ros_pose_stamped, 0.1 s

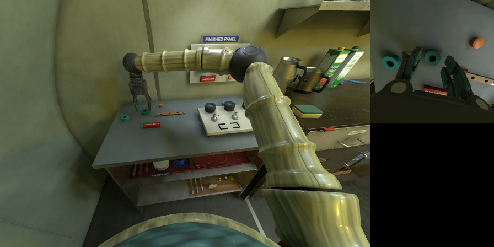R 775 143 51, -1 1 -100, 0 -100 -1, 56. Base. Head -8 40. Camera 135 -12 437, 76 -11 -64, -14 -99 0
pose: {position: {x: 0.7745, y: 0.1434, z: 0.0508}, orientation: {x: -1.000, y: 0.001, z: 0.003, w: 0.004}}
gripper: {position: 0.0558}
base: {forward: 0.0000, left: 0.0000, turn_left: 0.000}
head: {pan: -0.138, tilt: 0.700}

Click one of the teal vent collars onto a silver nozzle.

pose: {position: {x: 0.7737, y: 0.1434, z: 0.0306}, orientation: {x: -1.000, y: 0.001, z: 0.002, w: 0.004}}
